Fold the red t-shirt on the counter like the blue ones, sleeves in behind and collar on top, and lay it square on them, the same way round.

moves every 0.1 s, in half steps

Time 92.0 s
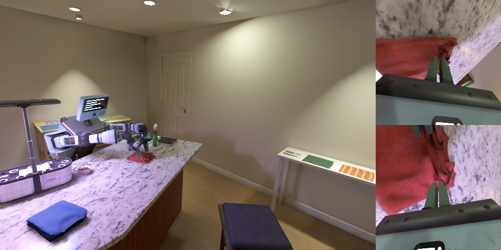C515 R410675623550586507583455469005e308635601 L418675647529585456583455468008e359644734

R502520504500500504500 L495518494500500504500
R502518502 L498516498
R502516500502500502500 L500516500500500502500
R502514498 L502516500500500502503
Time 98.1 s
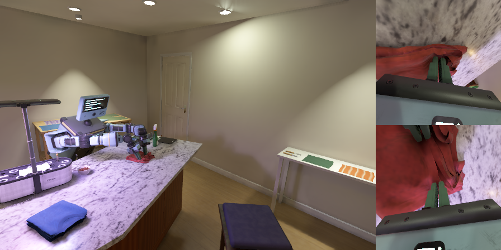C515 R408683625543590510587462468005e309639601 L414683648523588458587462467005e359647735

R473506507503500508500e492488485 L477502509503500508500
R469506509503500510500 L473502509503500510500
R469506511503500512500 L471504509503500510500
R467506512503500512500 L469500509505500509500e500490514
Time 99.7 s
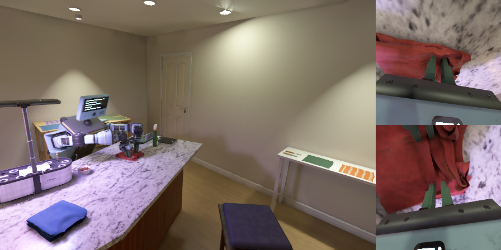C515 R383684634518596519593489465013e302634591 L390684656498595468593490465013e361648744

R510504497 L511500495500500504500
R510504497500500504509 L512500497500500504509
R512504497500500504500 L510502497500500504500
R510504497500500504508 L509502495502500504508
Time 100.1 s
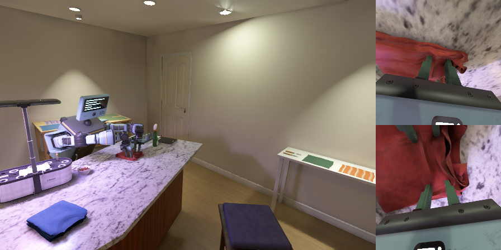C515 R385684633515597520593493465030e305635595 L392684656495595468593493465030e360647741

R510504497500500504500 L510502497502500504500
R510504497500500504509 L510500497500500502509
R512504497502500502500 L510502497500500502500
R510504497502500502508 L510502497502500504508
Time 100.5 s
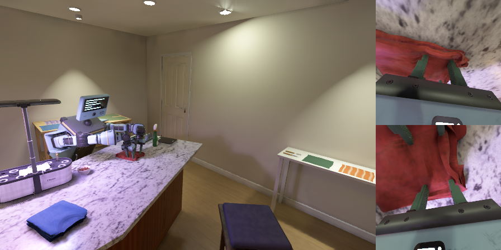C515 R387684633512597521593496465047e306636598 L394684655493595469594495465047e360647737

R509504495500500502500 L509502495
R510504497498500500509 L509500495500500500509
R511502495 L510500497
R509504495500500500508 L510500497500500500508
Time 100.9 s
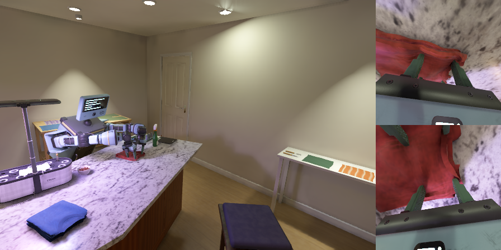C515 R389684632511597521593497464063e308636600 L396684654492595470594497465064e359647734

R510504497 L510502497
R510502497500498500508 L510502497500500500508
R512502497 L510500497
R510504497500500498509 L510500497500500498509
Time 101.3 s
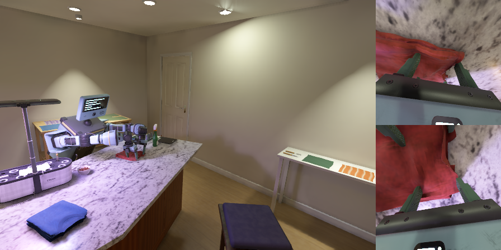C515 R391684631511597522594497465079e309637603 L398684653491595470594497465079e358647732

R508504497 L508500497
R506502497 L506500497500500500500
hold
hold
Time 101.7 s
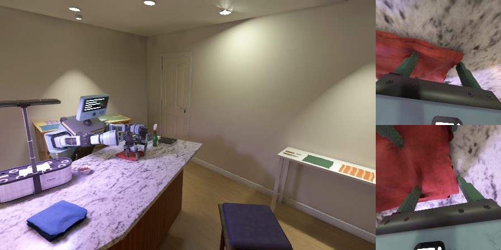C515 R392684631511597522594497465088e310638604 L399684653492595470594497465088e358646730

hold
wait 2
R502492496498500498500 L500490502500500498500
R501478494497500494500 L501478506499500494500e504482514
R497468494497500492500 L501468508497500492500
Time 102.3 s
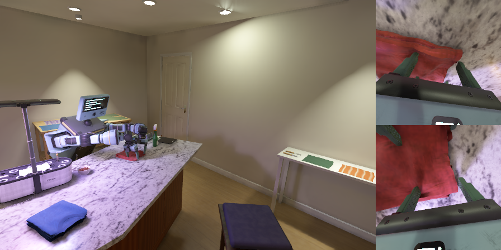C515 R392682630512597521594496465088e309636604 L399682653493595470593496465088e358644732

R495462492497500490500 L499464508497500492500
R493464495497500488500 L499464506499500490500
R493470495497500488491 L499472506499500488491
R490478497494500487500 L494478505496500484500
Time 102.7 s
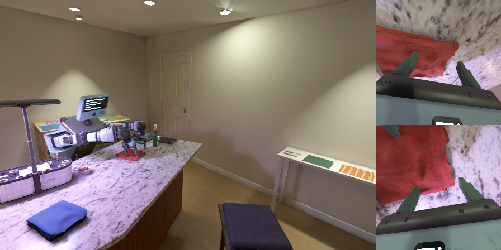C515 R390674629520596518593487465084e305631598 L399674655501595468593487465084e359641736

R488484501492500485486 L490482503496498482486
R482484502492500483500 L486486502496498480500
R476486501492500479491 L480486502496500478491
R472486501489502477500 L476486503495500476500e501486542
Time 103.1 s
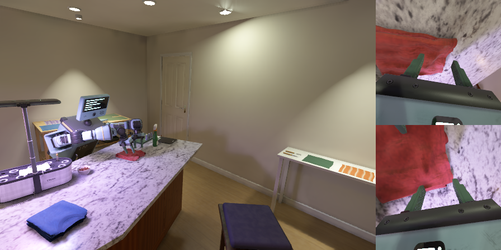C515 R386671629534593512590472466061e298627589 L396671656516592465590472466061e360640745

R470488501489502477492 L474486503493500475491
R470488503489500477500 L474488505493498477500
R472490503490500479491e465474476 L474492503494498479492
R476492503492500483500 L478494500496500480500
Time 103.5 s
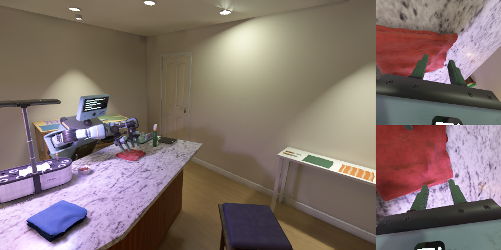C515 R381668629548588505584456468046e290621582 L391668657531587461584456469046e360637753

R480496502494500487500 L482496502496500484500
R490500499497500492500 L490498501497500490500
R498500500
L500500500
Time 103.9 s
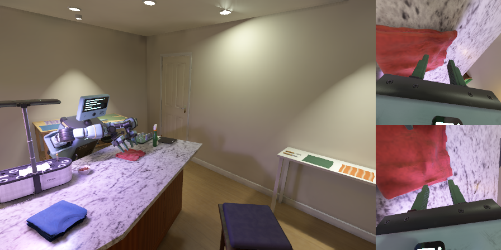C515 R377668630556583501580447470044e287620580 L388667657539582458579447470044e360637756

R500500500500500500500
hold
B499500500
B491501500
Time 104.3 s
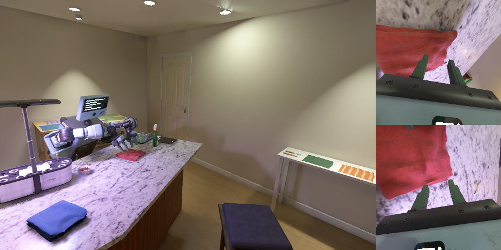C515 R377668630556583501580447470044e287620580 L388668657539582459579447470044e360637755

B476503500
B461505500
B452506499
B450506499
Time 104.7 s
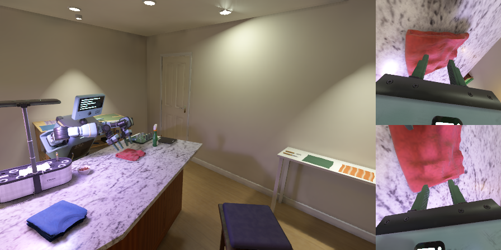C515 R361667638556583501579447470044e273620587 L371667665539582458579447470044e346637762

B455505500
B467504500
B483502500
hold
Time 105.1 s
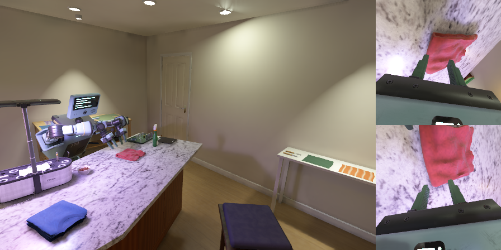C515 R349667644556583501579447470044e260620594 L360667671539582458579447470044e333637769

hold
hold
hold
hold
